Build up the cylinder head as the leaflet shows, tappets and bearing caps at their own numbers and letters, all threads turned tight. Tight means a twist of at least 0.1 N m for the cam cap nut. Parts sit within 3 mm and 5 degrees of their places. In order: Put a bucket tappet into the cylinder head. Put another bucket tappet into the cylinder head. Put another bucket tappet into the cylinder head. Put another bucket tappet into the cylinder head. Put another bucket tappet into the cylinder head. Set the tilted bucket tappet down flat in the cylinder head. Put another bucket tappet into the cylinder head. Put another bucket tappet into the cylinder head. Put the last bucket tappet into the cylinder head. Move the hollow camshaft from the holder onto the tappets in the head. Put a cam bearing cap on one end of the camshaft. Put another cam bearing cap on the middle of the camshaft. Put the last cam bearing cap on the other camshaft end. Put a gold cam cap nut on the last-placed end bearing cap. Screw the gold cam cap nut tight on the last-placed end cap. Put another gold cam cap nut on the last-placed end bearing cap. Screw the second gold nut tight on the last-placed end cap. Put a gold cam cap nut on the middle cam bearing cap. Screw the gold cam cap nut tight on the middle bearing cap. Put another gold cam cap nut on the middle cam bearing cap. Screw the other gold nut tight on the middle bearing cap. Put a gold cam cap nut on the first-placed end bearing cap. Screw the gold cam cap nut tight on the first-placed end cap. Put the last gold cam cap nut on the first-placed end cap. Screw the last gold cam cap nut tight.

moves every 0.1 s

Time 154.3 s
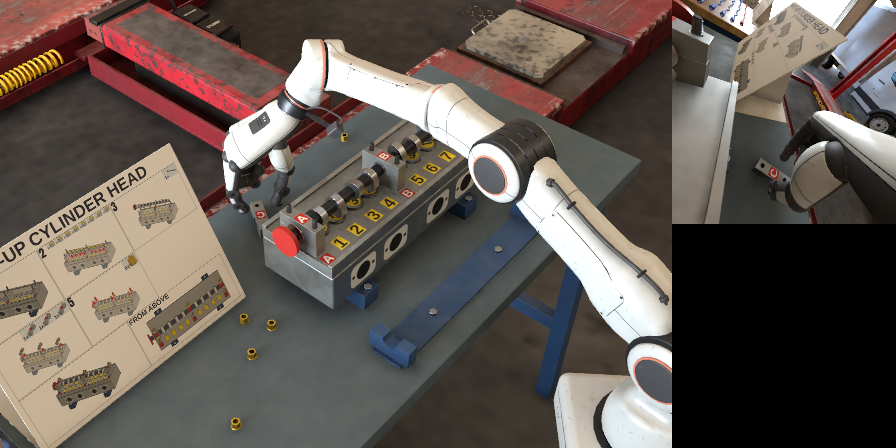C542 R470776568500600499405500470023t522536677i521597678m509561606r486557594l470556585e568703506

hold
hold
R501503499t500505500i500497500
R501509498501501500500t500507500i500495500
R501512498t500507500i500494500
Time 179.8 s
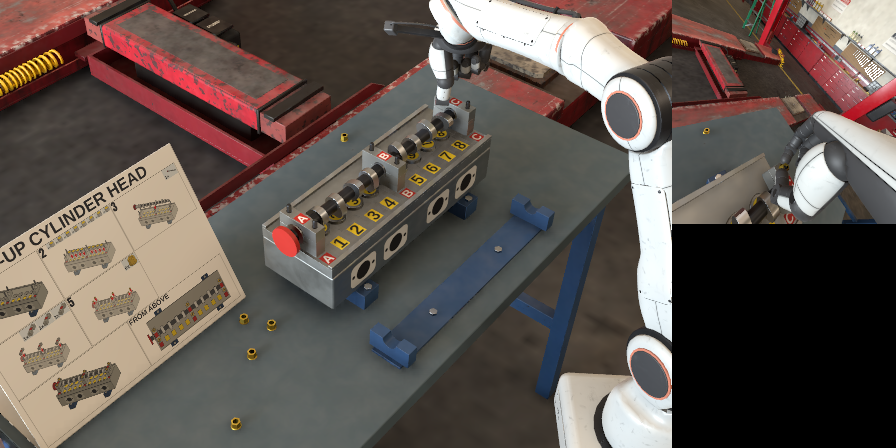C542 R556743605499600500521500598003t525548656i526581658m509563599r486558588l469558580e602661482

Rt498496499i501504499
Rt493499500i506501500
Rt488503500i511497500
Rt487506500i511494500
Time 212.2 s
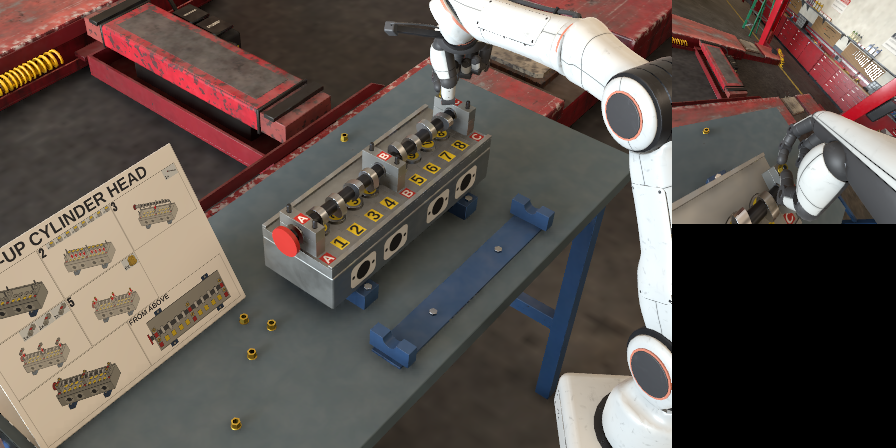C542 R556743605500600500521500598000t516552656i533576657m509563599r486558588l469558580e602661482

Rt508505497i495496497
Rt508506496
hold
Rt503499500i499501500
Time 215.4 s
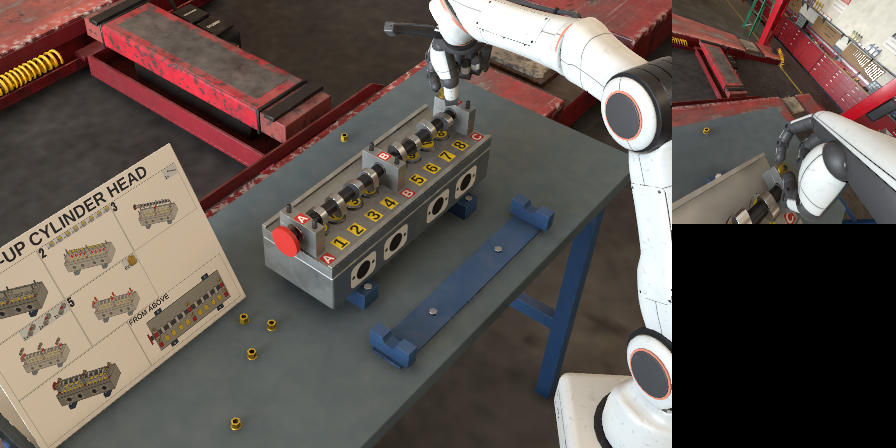C542 R556744605500600500521500598000t510551655i538578657m509563599r486558588l469558580e602661482

Rt507508498i495492497
Rt507505499
Rt507504498i496497498
Rt508504498
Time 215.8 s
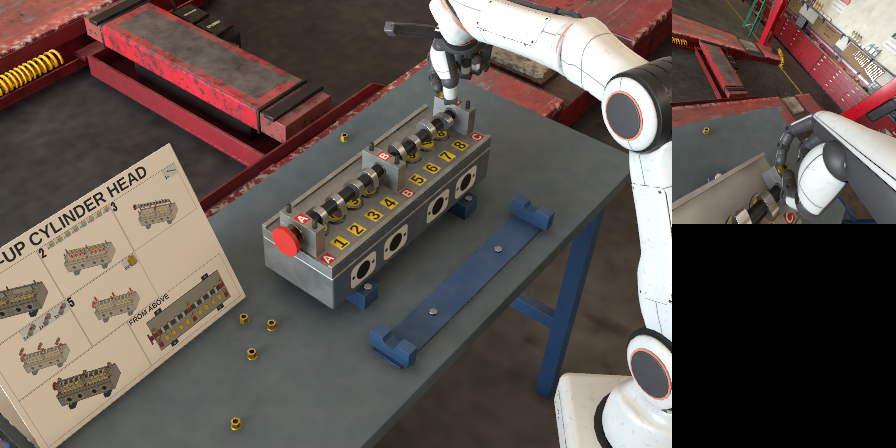C542 R556743605500600500521500598000t513553656i535574657m509563599r486558588l469558580e602661482

Rt509504497i496497497
Rt509505497i496496497
Rt509505496i495496496
Rt508506497i495495497
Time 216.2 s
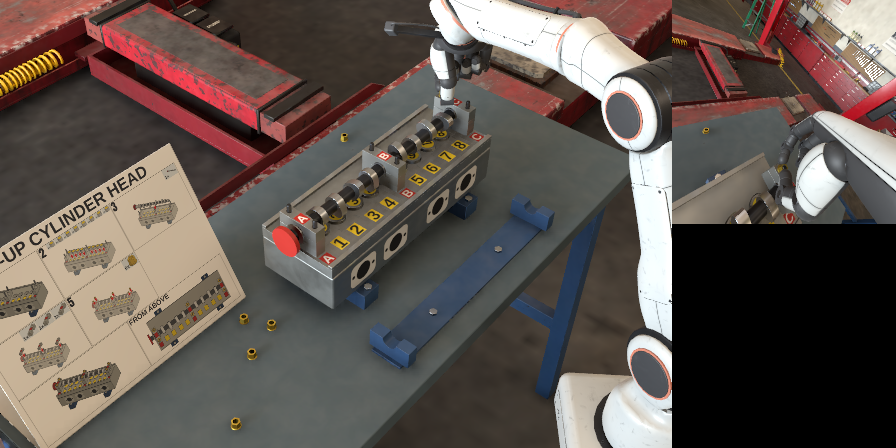C542 R556743606500600500521500598000t519551655i530578657m509563599r486558588l469558580e602661482

Rt508506497i497495497
hold
Rt502498500i499502500
Rt501495500i499505500
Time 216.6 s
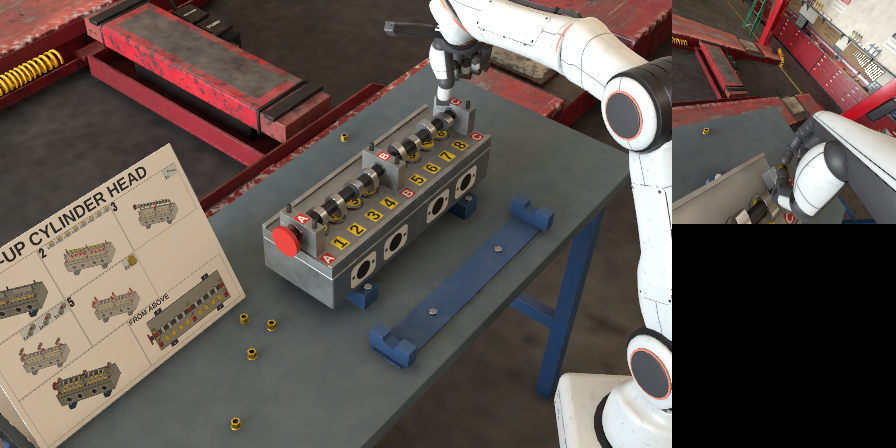C542 R556743606499600500521500598000t524549655i526580658m509563599r486558588l469558580e602661482

Ri499505500
Rt496497500i503503500
Rt490501500i508499500
Rt487504500i512496500
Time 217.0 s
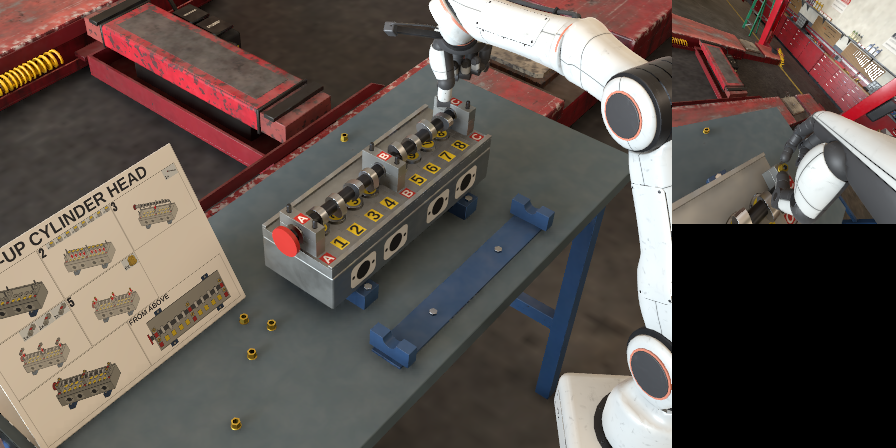C542 R556744605500600500521500598007t520545655i530584658m509563599r486558588l469558580e602661482

Rt489506500i509494500
Rt496507499i504494499
Rt503508499i498493498
Rt507508498i495492497
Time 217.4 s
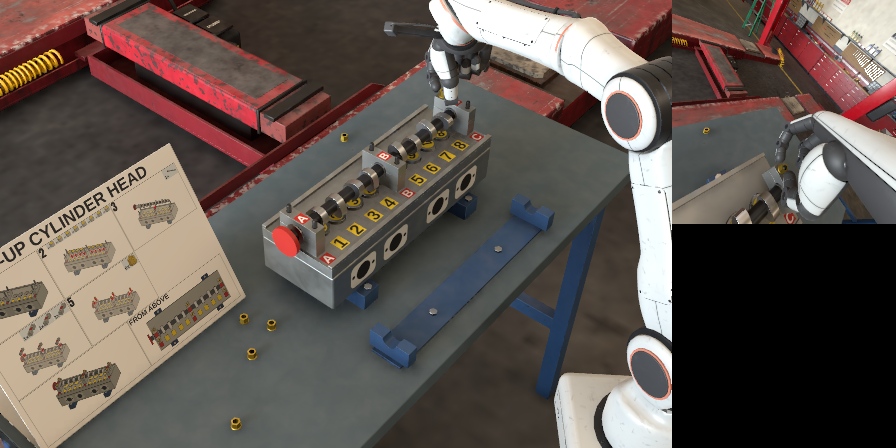C542 R556744605500600500521500598000t510552655i538577657m509563599r486558588l469558580e602661482

Rt507505499i495494498
hold
Rt507504498i497496498
Rt508504497i497497497
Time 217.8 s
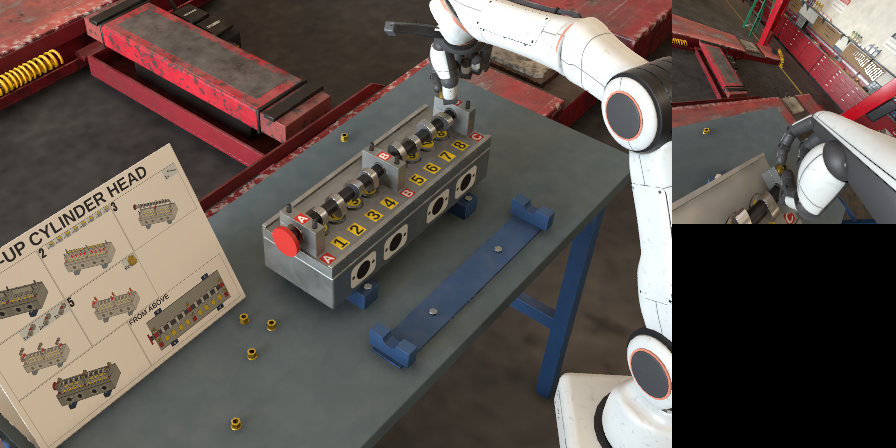C542 R556743605500600500521500598000t514553656i534575657m509563599r486558588l469558580e602661482

Rt509504497i496497497
Rt508505497i495496497
Rt508505497i495496497
Rt508506497
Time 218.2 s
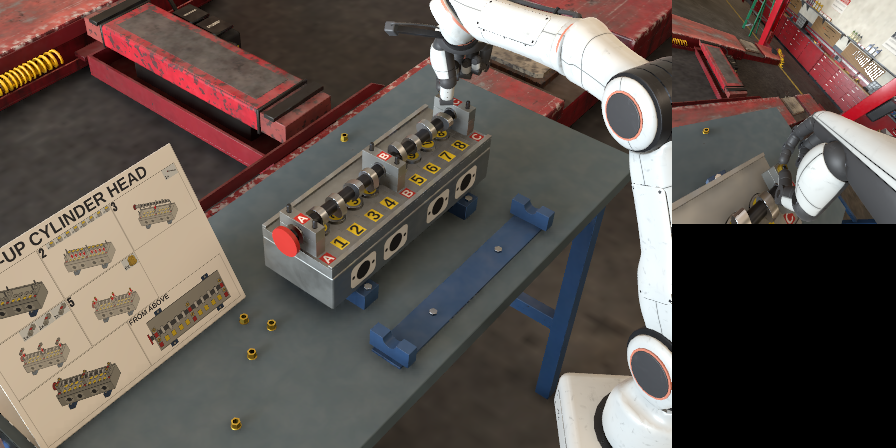C542 R556743606499600500521500598000t520551655i528578658m509563599r486558588l469558580e602661482

Rt507506497
Rt503499500i499501500
Rt502496500i499504500
Rt502494500i499505499
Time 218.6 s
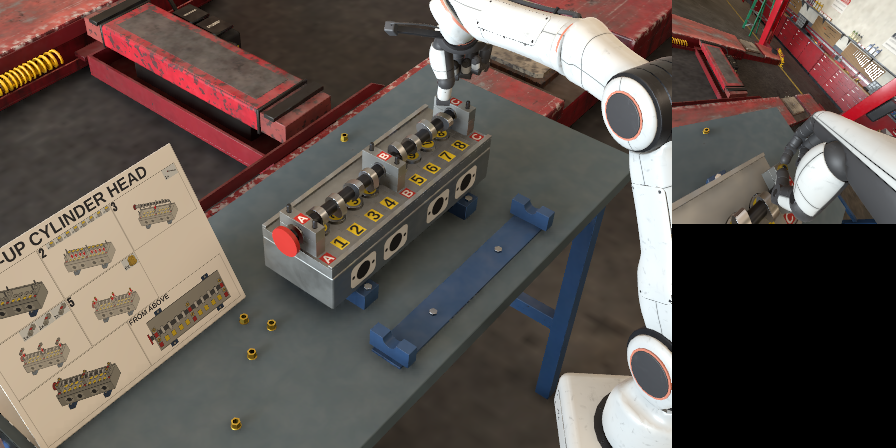C542 R556743605499600500521500598002t525549655i526581658m509563599r486558588l469558580e602661482

Rt498496500i500504499
Rt493499500i506501500
R501499499t488503500i511497500
Rt487506500i511494500
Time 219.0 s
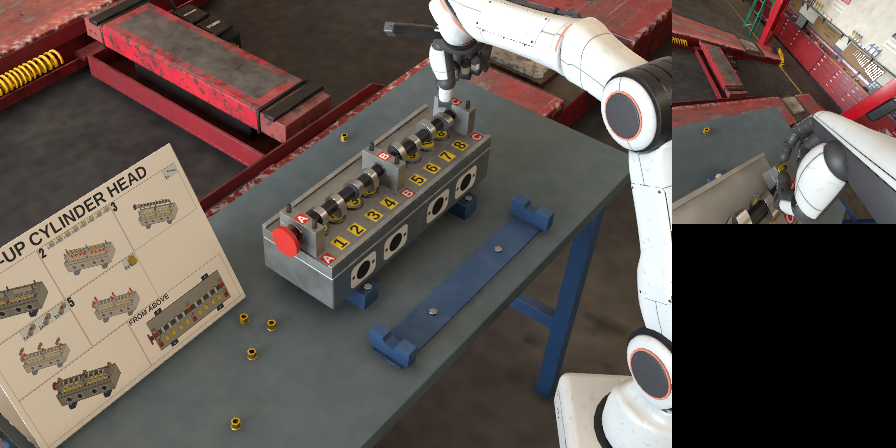C542 R556744605500600500521500598006t518546655i533583657m509563599r486558588l469558580e602661482

Rt493507500i506494500
Rt500507499i500493499
Rt505508499i495492498
Rt507508498i495492497
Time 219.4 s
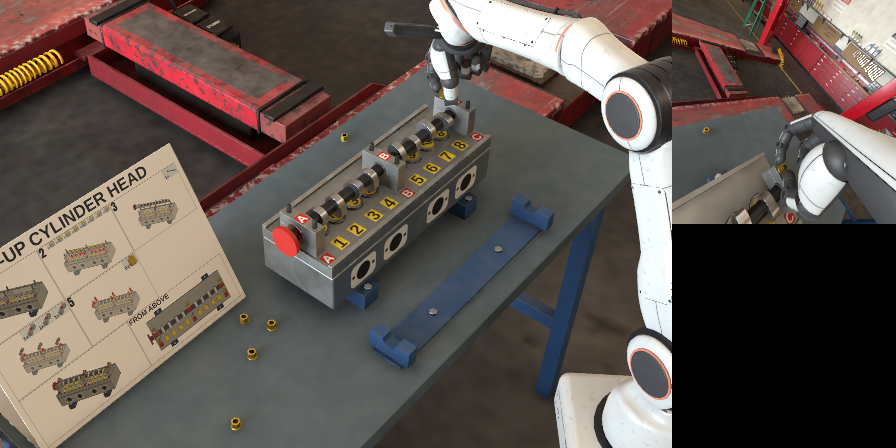C542 R556744605500600500521500598000t512554655i536574656m509563599r486558588l469558580e602661482

Rt507505499i497496498
Ri497496497
Rt508504497i496497497
Rt508504497i495497497
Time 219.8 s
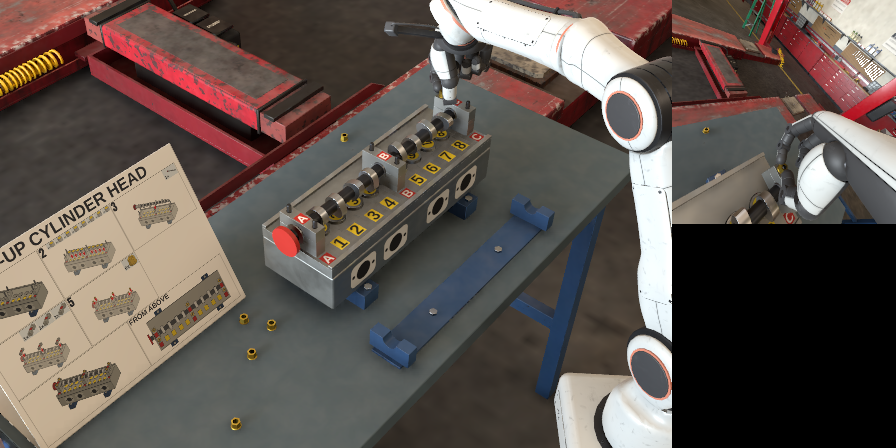C542 R557743605500600500521500598000t514553656i535575657m509563599r486558588l469558580e602661482

Rt509505497i495496497
Rt508505497i495496497
Rt508506497i496495497
Rt507506497
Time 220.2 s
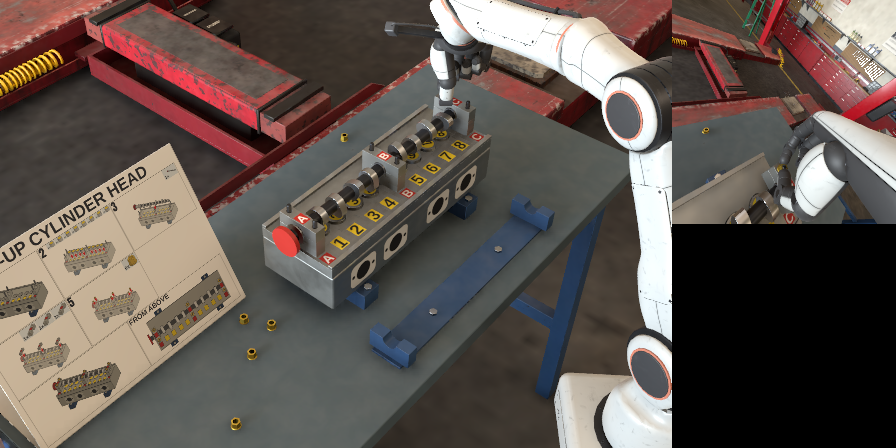C542 R557744606499600500521500598000t521550655i527579658m509563599r486558588l469558580e602661482

Rt506507497
Rt502498500i499502500
Rt501495500i499505500
Rt500495500i499505500
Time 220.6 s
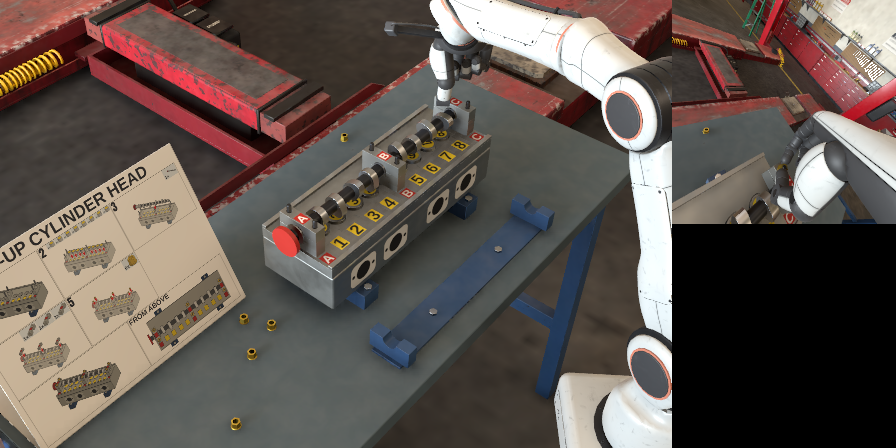C542 R556744605499600500521500598003t525548655i526581658m509563599r486558588l469558580e602661482

Rt495497500i504503500
Rt490501500i509499500
Rt487505500i512495500
Rt490507499i508494499
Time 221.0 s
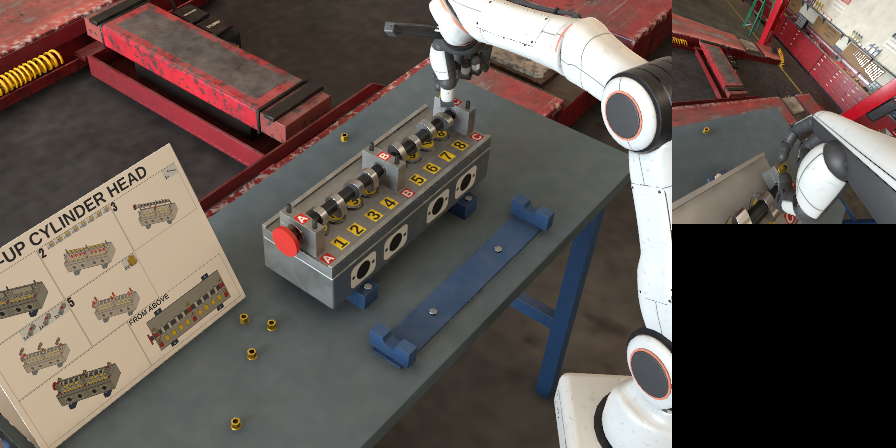C542 R556744605500600500521500598004t514547655i535582658m509563599r486558588l469558580e602661482

Rt497507499i503494499
Rt504508499i497493498
Rt507508498i495492497
Rt507505499
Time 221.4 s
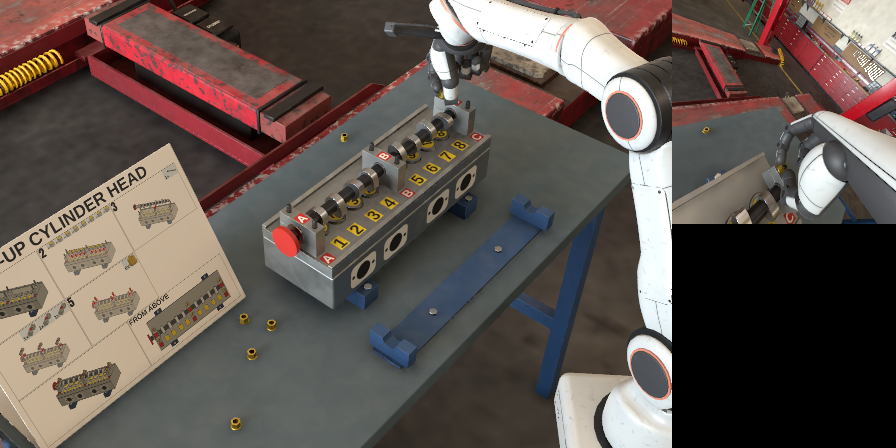C542 R557744605500600500521500598000t512555655i536574656m509563599r486558588l469558580e602661482

Ri497496498
Rt507504499i496496498
Rt508504498i496497497
Rt508504497i495497497
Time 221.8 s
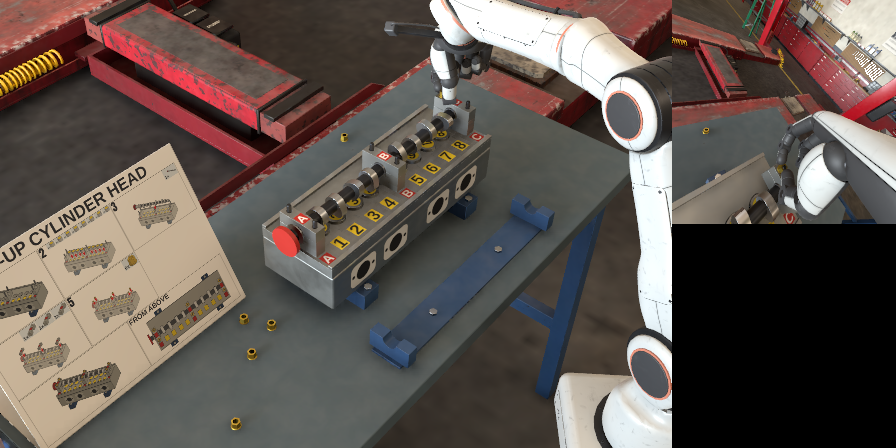C542 R557743605500600500521500598000t515553656i533576657m509563599r486558588l469558580e602661482

Rt509504497i495496497
Rt509505497i496495497
Rt508506497i497495497
Rt507507497
